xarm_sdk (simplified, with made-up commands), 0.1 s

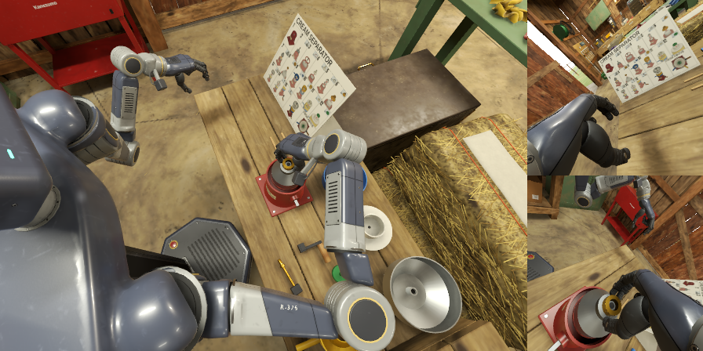R 475 -55 229, 0 0 -100, -14 99 0, 38, tips 15 20 124, 24 73 125, 6 73 125, -10 40 66, -22 39 59. L 422 398 217, 26 0 -96, -96 0 -26, 60, tips 15 -9 124, 23 -84 126, 7 -84 125, -10 -40 66, -21 -39 59. Base. Camera 229 -263 864, 23 32 -92, 80 -60 -1
right.set_servo_cartesian([475.0, -55.0, 228.5, -179.8, -0.2, -172.1])
right.set_gripper_position(335)
right.move_thumb(14.8, 20.1, 124.4)
right.move_index(23.6, 73.0, 125.0)
right.move_middle(6.5, 73.1, 124.8)
right.move_ring(-10.0, 40.0, 66.0)
right.move_little(-21.7, 39.1, 59.5)
left.set_servo_cartesian([422.3, 397.6, 217.0, -164.8, 0.0, -89.7])
left.set_gripper_position(532)
left.move_thumb(14.9, -9.1, 124.4)
left.move_index(23.5, -84.5, 125.6)
left.move_middle(6.5, -84.0, 125.3)
left.move_ring(-10.0, -40.3, 66.0)
left.move_little(-21.1, -39.3, 59.2)
base.move(0.0, 0.0, 0.0)

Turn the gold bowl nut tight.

right.set_servo_cartesian([474.5, -53.6, 229.9, -179.6, 0.1, -145.6])
right.set_gripper_position(331)
right.move_thumb(14.9, 20.4, 124.4)
right.move_ring(-10.0, 40.4, 65.2)
right.move_little(-21.5, 39.0, 59.5)
left.set_servo_cartesian([422.4, 397.8, 217.5, -164.8, 0.0, -89.7])
left.set_gripper_position(536)
left.move_thumb(15.0, -9.2, 124.4)
left.move_index(23.5, -84.6, 125.6)
left.move_middle(6.5, -84.2, 125.4)
left.move_ring(-10.1, -40.3, 66.2)
left.move_little(-21.5, -39.3, 58.5)
